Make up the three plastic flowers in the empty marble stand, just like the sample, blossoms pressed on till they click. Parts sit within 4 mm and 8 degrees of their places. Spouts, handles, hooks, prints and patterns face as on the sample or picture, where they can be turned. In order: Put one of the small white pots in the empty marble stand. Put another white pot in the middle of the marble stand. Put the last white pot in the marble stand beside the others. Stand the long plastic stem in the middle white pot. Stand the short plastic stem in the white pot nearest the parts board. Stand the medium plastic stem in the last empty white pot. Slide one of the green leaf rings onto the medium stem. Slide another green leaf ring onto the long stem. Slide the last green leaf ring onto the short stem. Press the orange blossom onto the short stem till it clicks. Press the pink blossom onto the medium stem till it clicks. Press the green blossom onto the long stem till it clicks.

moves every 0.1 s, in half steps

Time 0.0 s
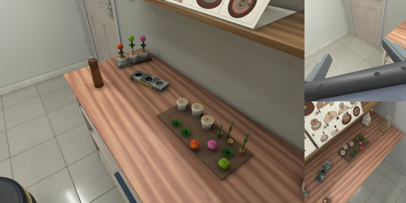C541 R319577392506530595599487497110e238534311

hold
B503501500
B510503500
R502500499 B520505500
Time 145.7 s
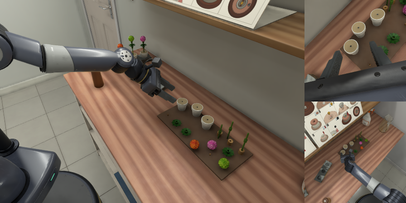C541 R513618394575566499499500400061e404543353

R496496500
R509506500
R515512498
R512510498
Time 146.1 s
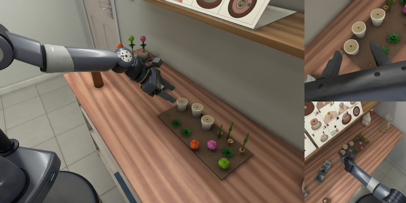C541 R514619394575566499499500400061e405544353

hold
hold
hold
R487490498
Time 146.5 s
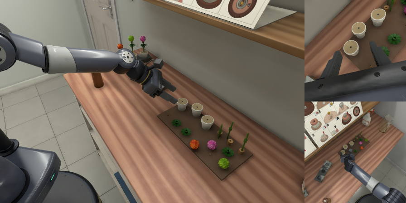C541 R515620394575566499499500400061e406544353

R481484499
R484486500
R495496498500502500500
R508506498
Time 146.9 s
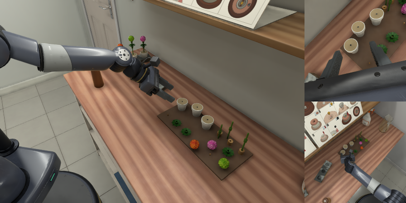C541 R513618394575566498498500400061e403542353

R515514498
R512510498
hold
R499498498
hold
R497498499
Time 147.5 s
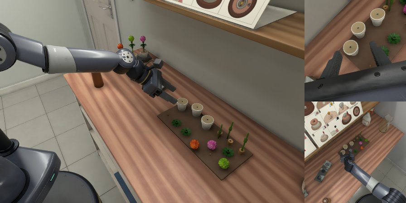C541 R515620394575566498498500400061e406544354

R488490500
R481484499
R486486499
R497496499
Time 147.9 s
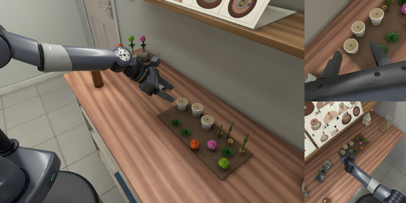C541 R512618394575566498498500400061e403543353

R509506500
R515512498
R512510498
hold
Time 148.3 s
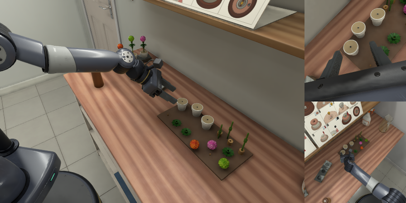C541 R515620394575566498498500400061e406544354

hold
hold
R487490498
R481484499
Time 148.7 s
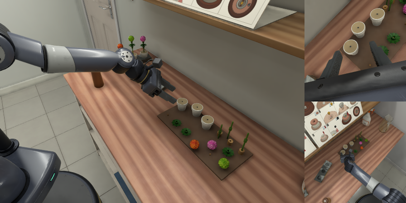C541 R514619394575566498498500400061e405544353

R484486500
R495496498
R508506498
R517512497501500497500
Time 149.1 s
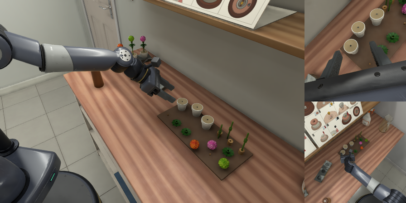C541 R514619394575566498498500400061e404543353

R512510498
hold
hold
R488490500
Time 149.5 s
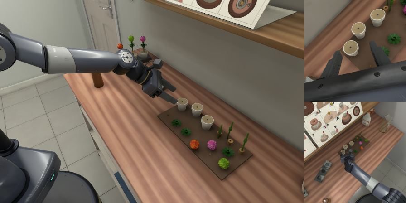C541 R515620394576565498498500400061e406544354

R481482499
R484484500
R496496500
R508508498
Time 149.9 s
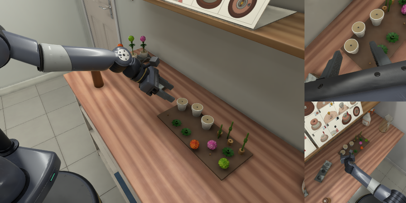C541 R512618394576565498498500400061e403542353

R517512497
R512510498
hold
hold
hold
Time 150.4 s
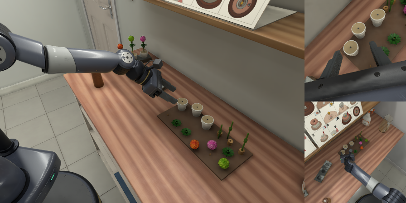C541 R515620394576565498498500400061e405544354

R488490500499500503500
R481482499
R486486499
hold
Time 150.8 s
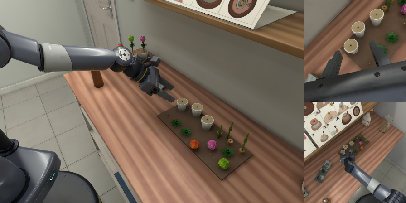C541 R512618394575566498498500400061e403543353

R509506500
R516512500
R512510498
hold
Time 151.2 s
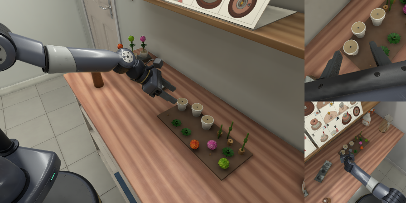C541 R515620394575566498498500400061e406544354

R499498498
hold
R497498499
R488490500
R481484499
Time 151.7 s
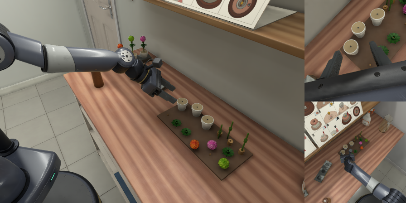C541 R514618394575566498498500400061e405544353

R486486499
R496496497
R508506498
R515512498
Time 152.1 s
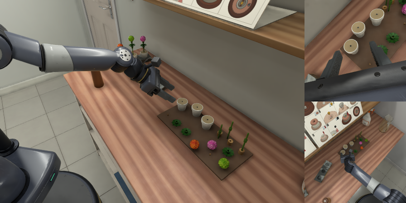C541 R514619394575566498498500400061e404543353

R511510499
R503502498
hold
hold
R488490500
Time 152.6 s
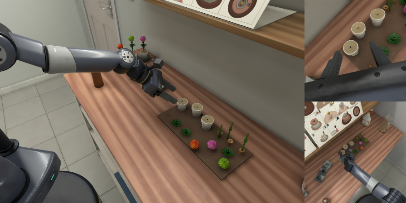C541 R515620394575566498498500400061e406544354

R481484499
R486486499
R495496498500498500500
R508506498
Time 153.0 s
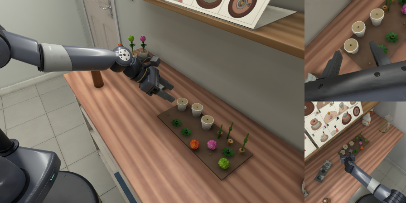C541 R513618394575566499499500400061e403543353

R515512498
R512510500
R503502498
hold
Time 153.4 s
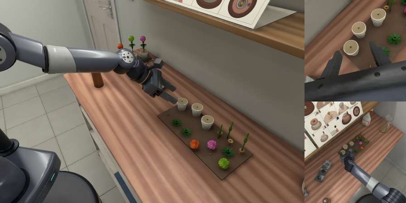C541 R515620394575566499499500400061e406544354

hold
R488490500
R481484499
R484486500
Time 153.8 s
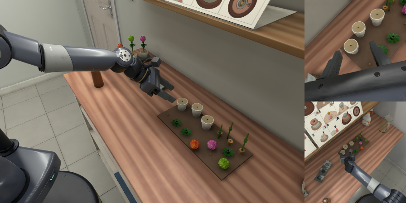C541 R513618394575566499499500400061e404543353

R496496500
R508506498
R517512497502502499500
R512510498
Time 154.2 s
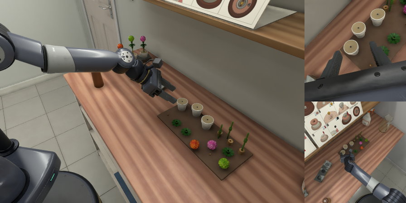C541 R515620394575566499498500400061e405544353

hold
hold
hold
R488490500
R481484499
